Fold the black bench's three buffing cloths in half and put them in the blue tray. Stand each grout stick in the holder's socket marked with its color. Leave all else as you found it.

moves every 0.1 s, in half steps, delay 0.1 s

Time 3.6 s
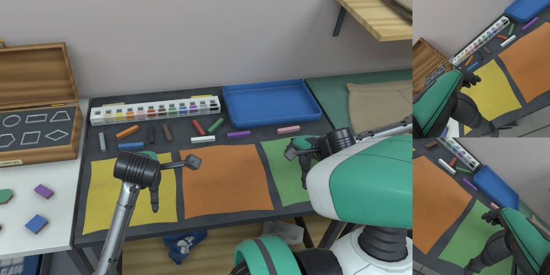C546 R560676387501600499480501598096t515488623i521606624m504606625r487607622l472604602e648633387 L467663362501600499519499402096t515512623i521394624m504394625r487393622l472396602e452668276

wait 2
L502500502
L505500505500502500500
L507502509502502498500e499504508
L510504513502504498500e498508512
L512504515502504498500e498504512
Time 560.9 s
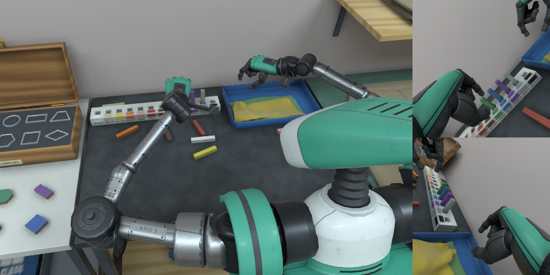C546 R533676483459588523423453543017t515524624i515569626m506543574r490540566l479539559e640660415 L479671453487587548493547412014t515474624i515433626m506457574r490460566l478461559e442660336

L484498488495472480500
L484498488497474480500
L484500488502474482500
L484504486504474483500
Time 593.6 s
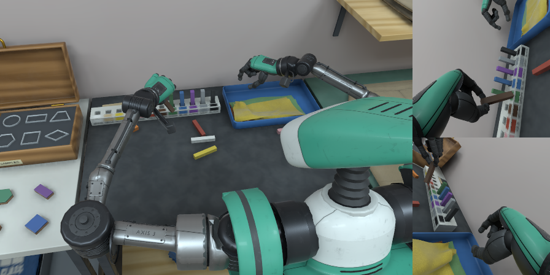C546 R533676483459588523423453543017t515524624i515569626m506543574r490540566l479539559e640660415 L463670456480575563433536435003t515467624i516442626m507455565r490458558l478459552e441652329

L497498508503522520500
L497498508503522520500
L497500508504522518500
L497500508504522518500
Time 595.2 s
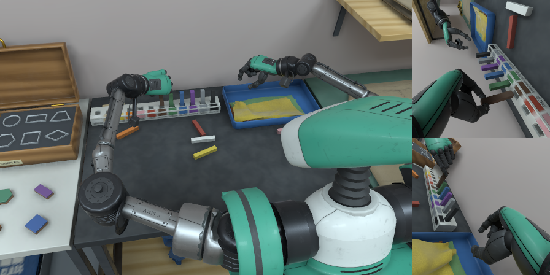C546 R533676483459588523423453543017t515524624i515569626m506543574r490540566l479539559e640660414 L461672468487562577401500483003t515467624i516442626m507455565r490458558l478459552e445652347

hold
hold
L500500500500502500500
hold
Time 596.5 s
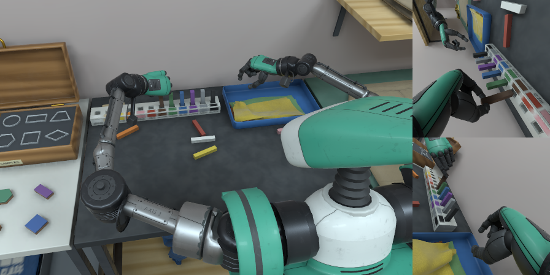C546 R533676483459588523423453543017t515524624i515569626m506543574r490540566l479539559e640660414 L460673469488562577401498486003t516467624i516442626m507455565r490458558l478459552e445653349

L500500498500502502500
L500500498501502504500
Lt500493498
L500498500
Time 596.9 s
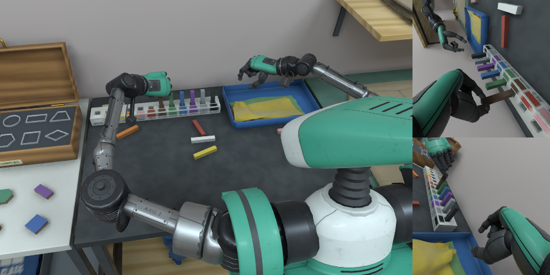C546 R533676483459588523423453543017t515524624i515569626m506543574r490540566l479539559e640660414 L460674469488562578401496487003t516467624i516442626m507455565r490458558l478459552e445653349

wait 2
L502500500
hold
L502502500
L502504500
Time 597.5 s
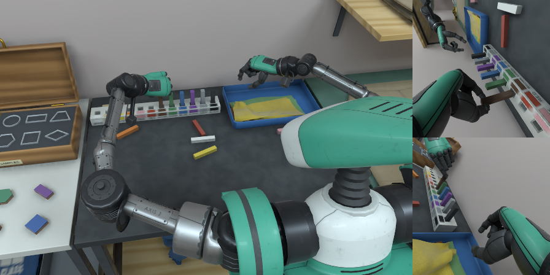C546 R533676483459588523423453543017t515524624i515569626m506543574r490540566l479539559e640660414 L460674469488562578401496487003t516467624i516442626m507455565r490458558l478459552e445653349

L502504500
L500504500
L500506498
L500508498
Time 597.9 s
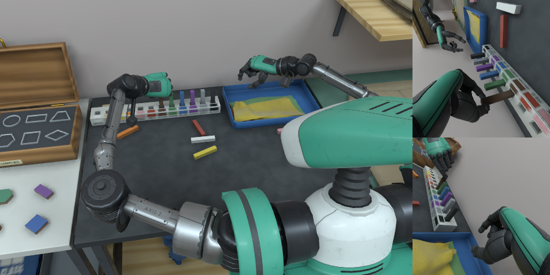C546 R533676483459588523423453543017t515524624i515569626m506543574r490540566l479539559e640660414 L460675469488562578401496487003t516467624i516442626m507455565r490458558l478459552e445653349

L500508500
L500508500
L502506500
L500504498
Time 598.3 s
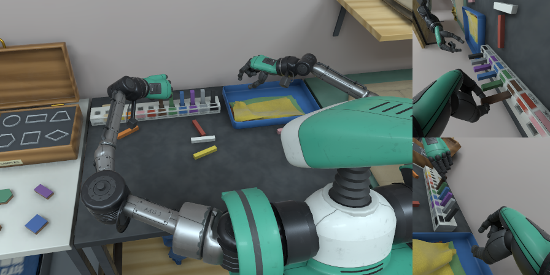C546 R533676483459588523423453543017t515524624i515569626m506543574r490540566l479539559e640660414 L460677469488562578401496487003t516467624i516442626m507455565r490458558l478459552e445654349

L500502498
hold
hold
Lt500494498i501506498
Lt500498499i500502499
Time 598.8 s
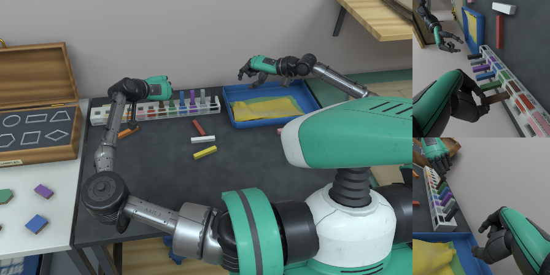C546 R533676483459588523423453543017t515524624i515569626m506543574r490540566l479539559e640660414 L460678469488562578401496487003t516467624i516442626m507455565r490458558l478459552e445654348

Lt500501500i500499500
Lt500501500i500499500
Lt500502500i500498500
Lt500502500i499498500
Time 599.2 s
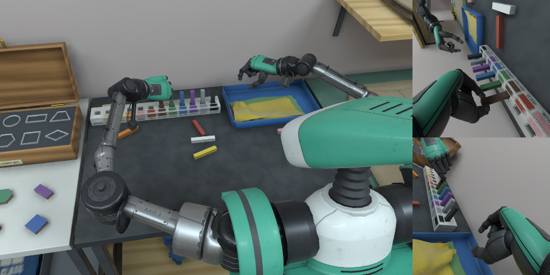C546 R533676483459588523423453543017t515524624i515569626m506543574r490540566l479539559e640660414 L460678469488562578401496487005t515468624i516441626m507455565r490458558l478459552e445654348

Lt500505500i499493500m500500501r500500501l500500501
Lt500504500m500499503r500500503l500500503
Lt500502500m499501507r500500504
Lr500500504l501502505
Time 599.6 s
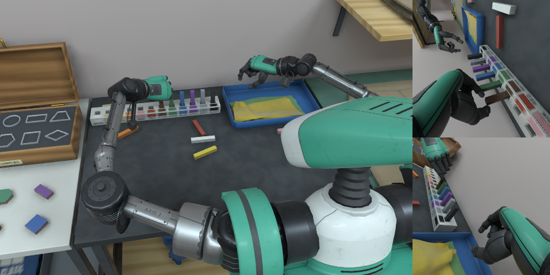C546 R533676483459588523423453543017t515524624i515569626m506543574r490540566l479539559e640660414 L460678469488562578401496487012t515472624i515435626m507455566r490458559l478459553e445654348

Lm500500502
Lm500500502r500500502
Lm500500502r500500502l500500502
Lm500500503
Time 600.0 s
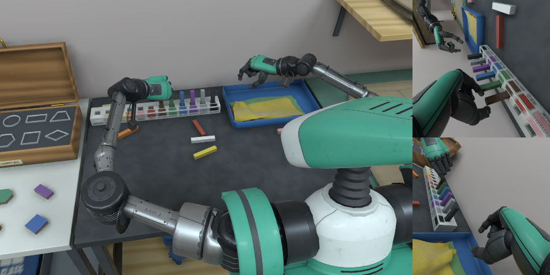C546 R533676483459588523423453543017t515524624i515569626m506543574r490540566l479539559e640660414 L460678469488562578401496487013t515473624i515433626m506456572r490458564l479461558e445654348

Lm500500502r500501501
Lr500501501
hold
Lr500501501
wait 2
L501494496
L503488490
L502482486
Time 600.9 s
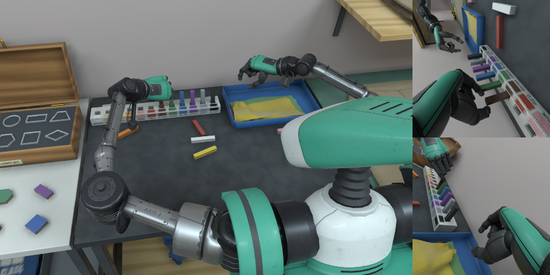C546 R533676483459588523423453543017t515524624i515569626m506543574r490540566l479539559e640660414 L460678469488562578401496487013t515473624i515433626m506457574r490460566l478461560e445654348

L502480484
L504482481
L504486481498500498500
L510490485495498495500
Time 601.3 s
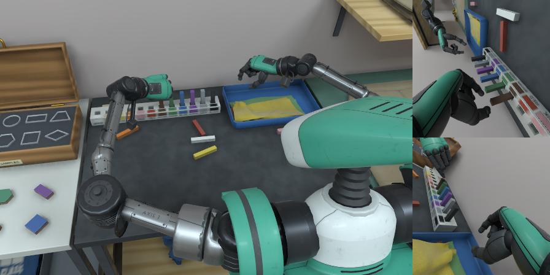C546 R533676483459588523423453543017t515524624i515569626m506543574r490540566l479539559e640660414 L461674465487562578401496487013t515473624i515433626m506457574r490460566l478461560e444653345

L517494488493492491500t500502500i500498500
L523496489488490487500t500508500i500493500
L525496489488488485500t500513500i500488500
L527496488488488483500t500517500i500484500e497488496
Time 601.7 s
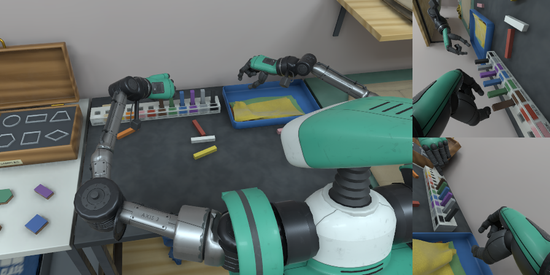C546 R533676483459588523423453543017t515524624i515569626m506543574r490540566l479539559e640660414 L464673462488567573402502483017t515475624i515430626m506456574r490460566l478461560e443652343

L527496488486488484500t500514500i500487500
L529496490484486482500
L531494490483484480500
L533496490483484480500
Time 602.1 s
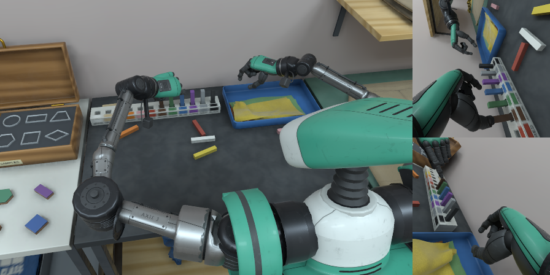C546 R533676484459588523423453543017t515524624i515569626m506543574r490540566l479539559e640661415 L470672460490576565405512472042t515493625i515414626m506456574r490460566l478461560e443651342

L533496490483484478500
L533496492483482478500
L533496492483482478500
L535496491481482476500
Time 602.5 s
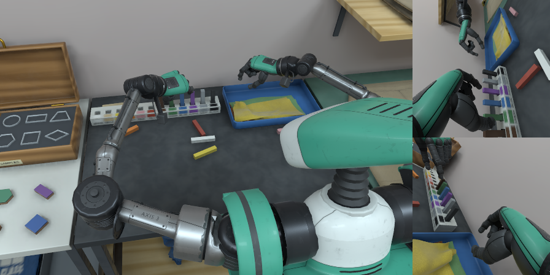C546 R533676483459588523423453543017t515524624i515569626m506543574r490540566l479539559e640660415 L477672457495584553412522458044t515494624i515413626m506456574r490460566l478461560e443650343

L537496491481482476500
L537496491481482476500
L537498491481482476500
L535498491481482476500
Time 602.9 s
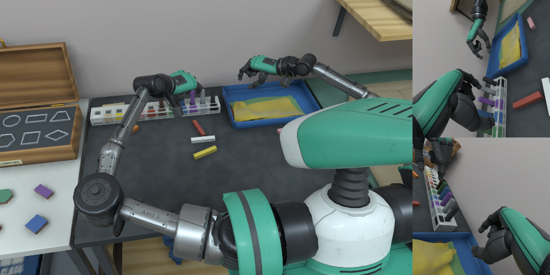C546 R533676483459588523423453543017t515524624i515569626m506543574r490540566l479539559e640660415 L487671455506592539425530440044t515494624i515413626m506456574r490460566l478461560e444649344

L537498491481480476500
L537498493481480476500
L537498493481482476500
L535498491481482476500e503488504
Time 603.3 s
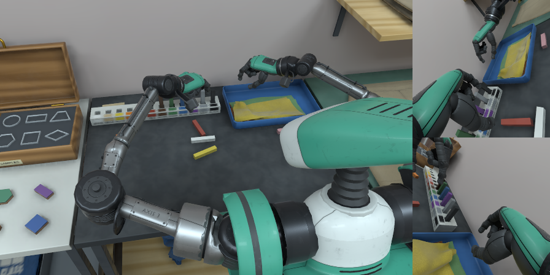C546 R533676483459588523423453543017t515524624i515569626m506543574r490540566l479539559e640660415 L495671453518595527441532426044t515494624i515413626m506456574r490460566l478461560e444648345

L535498491481482476500
L537498491483482478500
L535500491483482478500
L535498491483484478500
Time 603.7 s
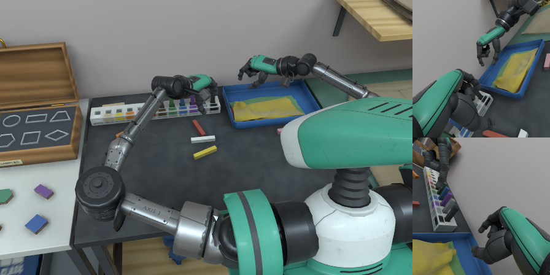C546 R533675483459588523423453543017t515524624i515569626m506543574r490540566l479539559e640660415 L503671451530594518456530416044t515494624i515413626m506456574r490460566l478461560e445646346

L535500491484484482500
L539504489488482487500
L541506491491478491500
L545508490493474493500
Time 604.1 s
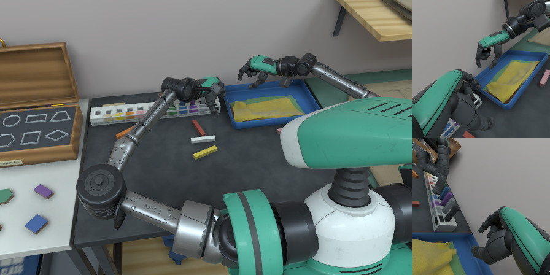C546 R533676483459588523423453543017t515524624i515569626m506543574r490540566l479539559e640660415 L512672449541591512473525407044t515494624i515413626m506456574r490460566l478461560e445645347

L547510490493474495500
L547510490493474495500
L549512490493474493500e508482517
L551514491493474493500
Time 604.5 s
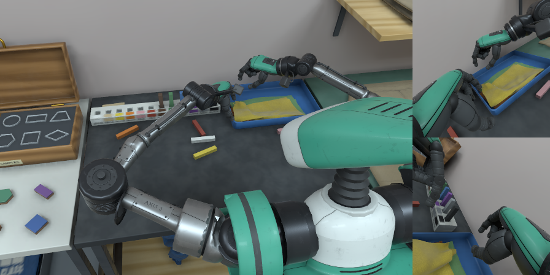C546 R533676483459588523423453543017t515524624i515569626m506543574r490540566l479539559e640660415 L523674447542589516493520402044t515494624i515413626m506456574r490460566l478461560e447642350

L551514491493474495500
L551514491493474495500
L551514491493474493500
L549516492493474493500
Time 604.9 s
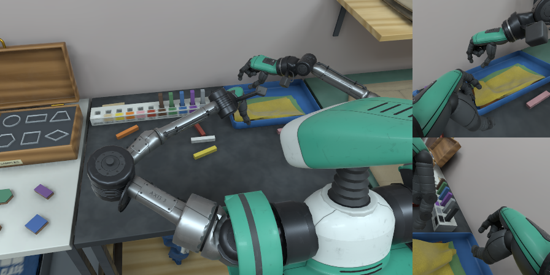C546 R533676483459588523423453543017t515524624i515569626m506543574r490540566l479539559e640660415 L532677445542589519511516402044t515494624i515413626m506456574r490460566l478461560e449640356

L549516492495474493500
L549516490495476495500e534488546
L549514490493476495500e536484546
L547514492493478495500e542486547
